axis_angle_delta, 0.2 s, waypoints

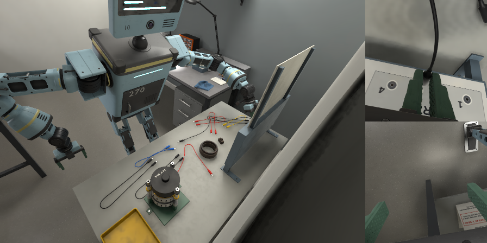R 30 -446 716, -1 2 -100, 0 100 2, 110. L 570 553 864, 57 1 -82, 0 100 0, 11. Base. Camera 809 -444 1563, -50 56 -66, 69 72 9

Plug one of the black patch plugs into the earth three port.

right position: 0.0 0.0 0.0
left position: 1.7 -0.4 0.0; gripper: 0.0
base: 0.0 0.0 0.0
